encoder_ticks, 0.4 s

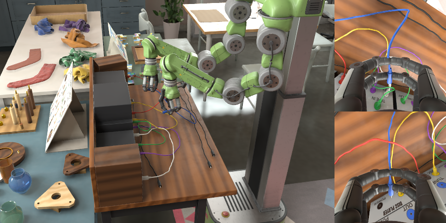R joints 7 0 39 76 130 151 50, 515 -203 103, 4 20 -98, 42 88 20, 0, tips 18 -6 130, 18 6 130, -18 11 129, -18 -10 129. L joints -25 -9 53 70 113 155 71, 454 29 110, 0 1 -100, -40 92 1, 0, tips 18 6 129, 18 -5 129, -18 -11 129, -18 10 129. Torso joints 733. Base. Camera 735 1472 1022, -15 -84 -53, -98 18 1
2133,2053,2494,2912,3527,3771,2618,0,18,-6,130,18,6,130,-18,11,129,-18,-10,129,1768,1951,2655,2849,3334,3816,2860,0,18,6,129,18,-5,129,-18,-11,129,-18,10,129,733,0,0,2048

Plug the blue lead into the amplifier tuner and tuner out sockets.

2147,2122,2506,2811,3572,3768,2428,0,18,8,119,18,-17,113,-18,-10,115,-18,11,115,1721,2194,2485,2727,3445,3689,2851,0,18,-7,119,18,16,113,-18,11,114,-18,-10,115,733,0,0,2048
